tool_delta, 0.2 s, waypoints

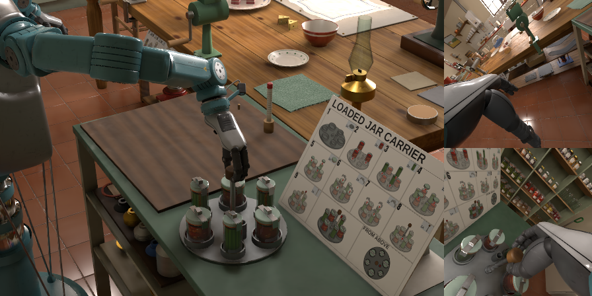R 15 869 1330, 0 100 0, 39 -1 -92, 31, tips 13 24 124, 24 69 125, 6 69 126. L -548 898 2104, 0 100 0, -55 0 -83, 96, tips 15 12 123, 21 -106 124, 4 -106 125. Base. Camera 1036, -1 52 85, 100 1 0

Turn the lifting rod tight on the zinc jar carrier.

R499501499501500449510t501495500i500505500m500506499 L500500500 B500500500
